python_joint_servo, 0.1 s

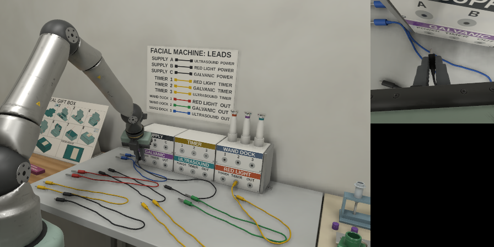R joints -26 37 -22 106 58 21 -63, 632 109 64, 42 17 -89, 37 -93 0, 10. Torso joints 527. Base. Camera -277 -660 509, 82 51 -25, 53 -84 4
arm.servo_j([-0.445, 0.638, -0.390, 1.856, 1.020, 0.373, -1.103])
arm.gripper.move(0.010)
torso.move(0.527)
base.move(0.000, 0.000, 0.000)

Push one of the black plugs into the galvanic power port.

arm.servo_j([-0.567, 0.687, -0.480, 1.837, 1.010, 0.336, -0.881])
arm.gripper.move(0.000)
